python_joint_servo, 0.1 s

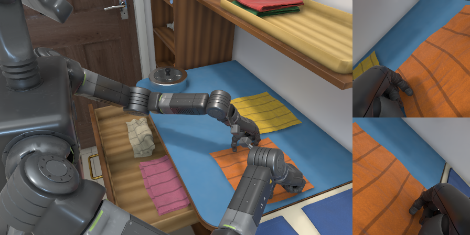R joints 54 29 -51 85 32 -68 35, 612 -162 776, 2 0 -100, 99 13 2, 36, tips 15 10 125, 15 77 125, 6 44 74, -10 40 66, -21 39 59. L joints 54 11 -49 78 20 -74 37, 612 40 775, 1 0 -100, -99 14 -1, 37, tips 15 -9 124, 15 -79 125, 7 -43 74, -10 -40 66, -22 -39 60. Torso joints 236. Base. Camera 158 -565 1470, 25 75 -61, 94 -33 -3
right.servo_j([0.940, 0.509, -0.883, 1.484, 0.554, -1.186, 0.607])
right.gripper.move(0.036)
right.move_thumb(0.015, 0.010, 0.125)
right.move_index(0.015, 0.077, 0.125)
right.move_middle(0.006, 0.044, 0.074)
right.move_ring(-0.010, 0.040, 0.066)
right.move_little(-0.021, 0.039, 0.059)
left.servo_j([0.941, 0.192, -0.857, 1.359, 0.341, -1.292, 0.654])
left.gripper.move(0.037)
left.move_thumb(0.015, -0.009, 0.124)
left.move_index(0.015, -0.079, 0.125)
left.move_middle(0.007, -0.043, 0.074)
left.move_ring(-0.010, -0.040, 0.066)
left.move_little(-0.022, -0.039, 0.060)
torso.move(0.236)
base.move(0.000, 0.000, 0.000)

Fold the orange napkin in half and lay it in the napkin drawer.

right.servo_j([0.945, 0.502, -0.884, 1.465, 0.553, -1.175, 0.600])
right.gripper.move(0.023)
right.move_thumb(0.015, 0.014, 0.125)
right.move_index(0.015, 0.065, 0.125)
left.servo_j([0.945, 0.188, -0.856, 1.341, 0.339, -1.276, 0.650])
left.gripper.move(0.032)
left.move_thumb(0.015, -0.008, 0.124)
left.move_index(0.015, -0.067, 0.125)
left.move_middle(0.007, -0.043, 0.073)
left.move_little(-0.021, -0.039, 0.060)
